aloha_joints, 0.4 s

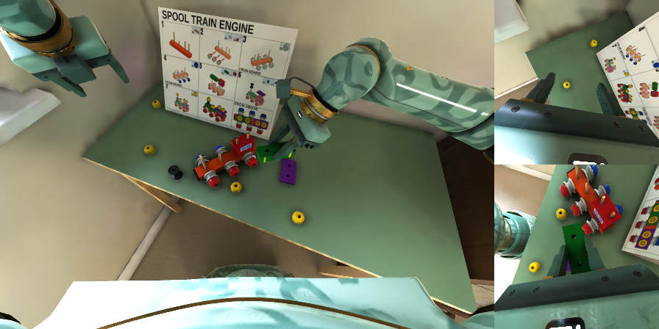R joints 91 44 -74 118 -109 88 -56, 455 -76 113, -10 48 -87, 98 21 0, 33. L joints 143 57 -112 121 -133 107 58, 543 305 234, 43 25 -86, 51 -86 1, 78. Torso joints 173. Base. Camera 213 -1 447, 51 -1 -86, -1 -100 0
[2.501, 0.996, -1.959, 2.119, -2.328, 1.871, 1.011, 0.70, 1.591, 0.770, -1.293, 2.067, -1.898, 1.533, -0.983, 0.30, 0.173, 0.000, 0.000, 0.000]

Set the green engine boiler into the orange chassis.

[2.501, 0.996, -1.958, 2.120, -2.328, 1.871, 1.011, 0.70, 1.685, 0.435, -1.344, 1.869, -1.856, 1.603, -1.117, 0.21, 0.173, 0.000, 0.000, 0.000]
